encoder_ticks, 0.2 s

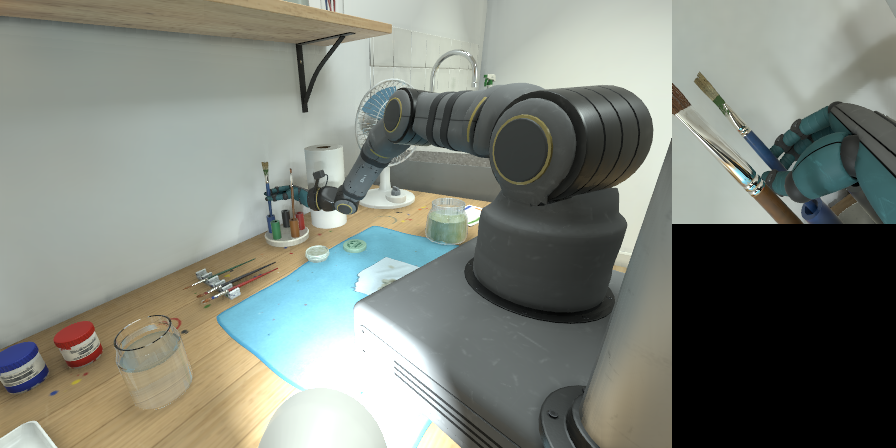R joints 19 80 11 59 116 56 -62, 706 35 880, 33 94 -5, 94 -33 1, 10, tips 13 29 104, 20 52 105, 5 51 105. Torso joints 546. Base. Camera -58 366 1128, 75 -54 -39, -60 -80 -6
2261,2954,2173,2719,3368,2689,1343,10,13,29,104,20,52,105,5,51,105,546,0,0,2048

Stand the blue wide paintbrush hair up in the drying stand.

2262,2952,2172,2721,3368,2690,1343,13,13,26,104,20,53,105,5,52,105,546,0,0,2048
